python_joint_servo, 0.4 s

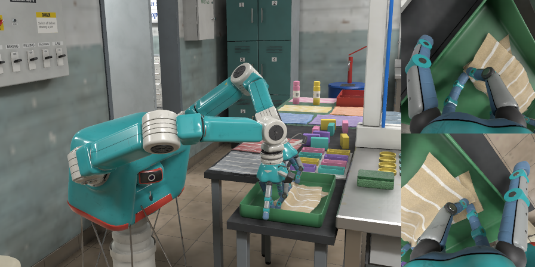R joints 126 35 -104 62 -57 81 39, 600 -93 26, 5 1 -100, -99 -12 -5, 0, tips 0 -8 126, 88 0 116, 0 4 127, -83 0 118. L joints 138 44 -118 92 -73 58 74, 589 120 25, 40 5 -91, 91 10 41, 0, tips 0 5 122, 75 0 122, 0 -8 122, -75 0 122. Torso joints 188. Base. Camera 1005 -1148 509, -50 83 -24, 86 51 -3
right.servo_j([2.191, 0.604, -1.814, 1.075, -0.990, 1.412, 0.683])
right.gripper.move(0.000)
right.move_thumb(0.000, -0.008, 0.126)
right.move_index(0.088, 0.000, 0.116)
right.move_middle(0.000, 0.004, 0.127)
right.move_ring(-0.083, 0.000, 0.118)
left.servo_j([2.413, 0.762, -2.058, 1.612, -1.282, 1.008, 1.291])
left.gripper.move(0.000)
left.move_thumb(0.000, 0.005, 0.122)
left.move_index(0.075, 0.000, 0.122)
left.move_middle(0.000, -0.008, 0.122)
left.move_ring(-0.075, 0.000, 0.122)
torso.move(0.188)
base.move(0.000, 0.000, 0.000)

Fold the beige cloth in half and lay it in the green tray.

right.servo_j([2.201, 0.605, -1.809, 1.066, -0.986, 1.428, 0.678])
right.move_thumb(0.000, 0.004, 0.120)
right.move_index(0.089, 0.000, 0.114)
right.move_middle(0.000, -0.009, 0.121)
left.move_thumb(0.000, -0.014, 0.108)
left.move_index(0.076, 0.000, 0.122)
left.move_middle(0.000, 0.019, 0.100)
left.move_ring(-0.076, 0.000, 0.122)
